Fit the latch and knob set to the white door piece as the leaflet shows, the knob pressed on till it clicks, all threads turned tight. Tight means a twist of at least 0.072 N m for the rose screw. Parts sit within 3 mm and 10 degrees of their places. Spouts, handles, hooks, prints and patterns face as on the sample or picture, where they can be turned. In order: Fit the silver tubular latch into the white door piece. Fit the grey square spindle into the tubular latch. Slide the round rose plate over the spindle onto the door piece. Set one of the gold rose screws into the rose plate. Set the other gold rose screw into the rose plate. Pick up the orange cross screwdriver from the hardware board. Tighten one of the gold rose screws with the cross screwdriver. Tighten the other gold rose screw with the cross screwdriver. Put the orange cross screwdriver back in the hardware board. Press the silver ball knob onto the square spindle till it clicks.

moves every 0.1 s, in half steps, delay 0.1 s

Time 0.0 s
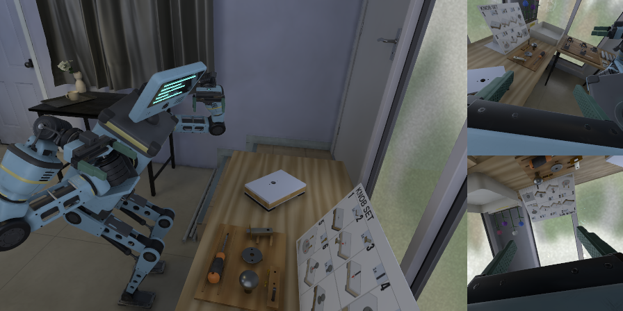C528 R425593402590532469532501595110e341638390 L473594522508537408401497490110e476642607

hold
R500496500 L500496500
R498486501e491486504 L498486501e493480514
R498474501e485472507 L497472499e488464523
R496464502e485460505 L496462502e486452522
R497456499e489452500 L498456501e488448517
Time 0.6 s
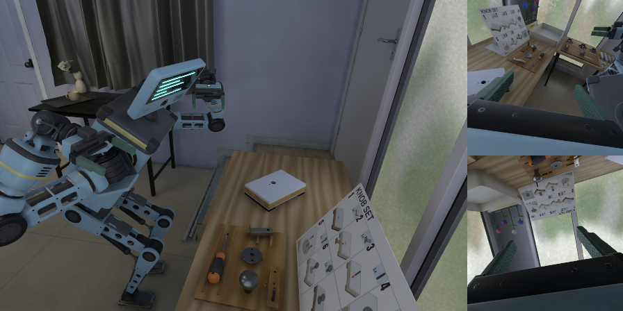C528 R424588402590532469532501595110e339632391 L472588522508537408401498490110e474635610

R499448498e493446499 L500448500499500498500e490444511
R500456500499500498500e493454499 L500456500e491452509
R501464502e494462501 L500464500e491460509
R500466500e494462501 L500466500e492462506
R500466500e496462500 L500466500e492462506
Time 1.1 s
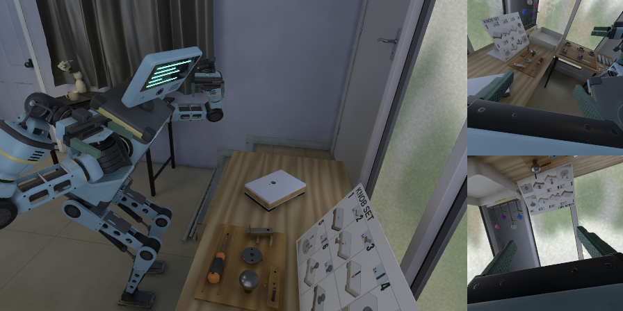C528 R424577402590531469532501595110e337622391 L472577522508537407400498490110e472624613

R500462500e495458498 L500462500e492458506
R502460499e495456498 L503460501e492458506
R502460499e496456500 L503460501e492456506
R501462502e496458500 L500462500e492456506
R500460500e496456500 L500460500e492456506
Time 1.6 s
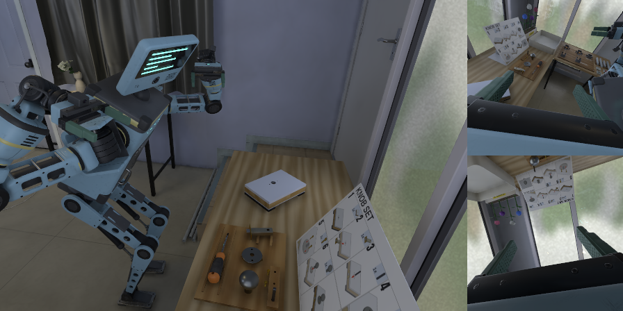C528 R424565402590531469533501595110e336608391 L472565522508537407400498490110e470610615

R500456500e495454498 L500458500e492454506
R500458500e496452500 L500458500e492454506
R500460500e494454501 L501460502e490454507
R502466499e490458502 L503466501e489460509
R503478501501500502500e489466505 L502478499501500502500e488470512
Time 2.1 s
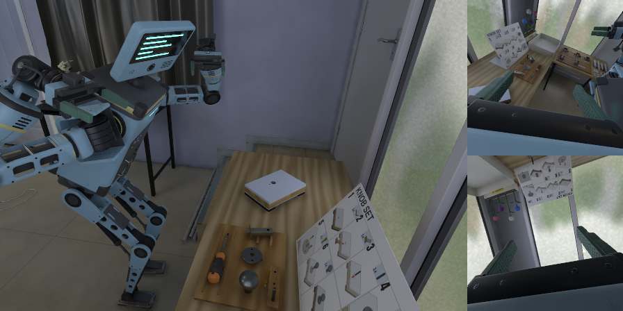C528 R424554402590531469532501595110e334595391 L472554523508537407400498490110e467598616

R503490501e491480504 L502492499e493482508
Re495494502 L502500499e498498505
hold
hold
hold
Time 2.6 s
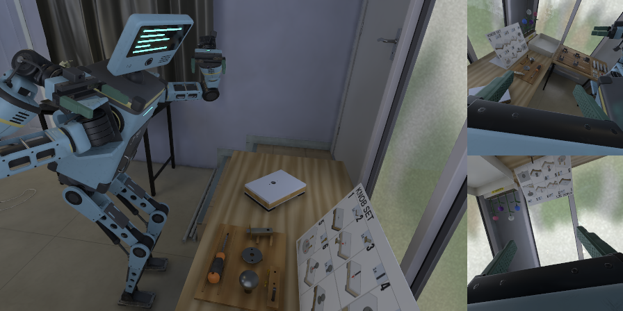C528 R425553402589532469532501595110e333593391 L473553522508537408401497490110e466596618

hold
B505502496
B515508487
B528515476
B540520467
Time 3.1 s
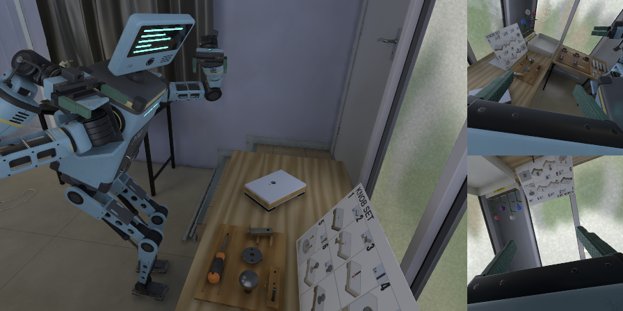C528 R424553402589532467535500594110e333593393 L476552521506537407400498493110e470596617

B548524461
B552525457
B551525457
B547523461
B539519467
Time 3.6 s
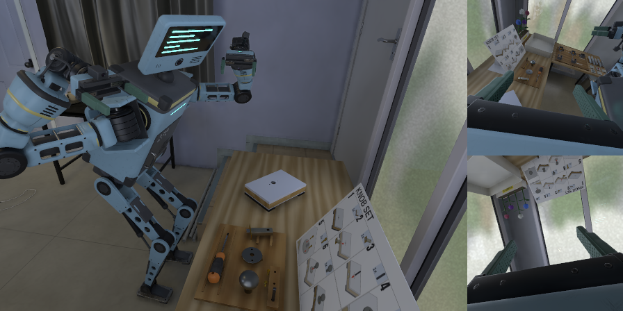C528 R436553407582532452550501587110e343593414 L506553515490537408401497510110e518596610

L497498500 B527514476
B514507487
hold
hold
R496500498
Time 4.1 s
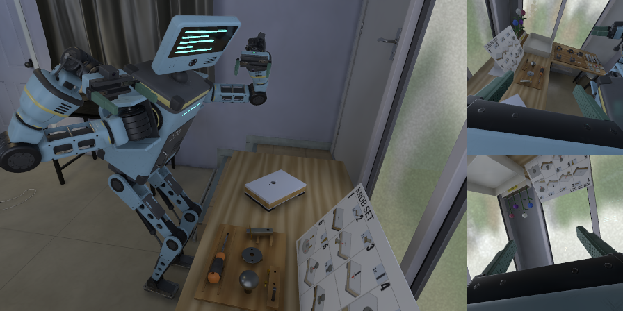C528 R438553407579532448554501584110e346593418 L514553512485537408401497515110e530596606

hold
hold
hold
hold
R518502494502496493460
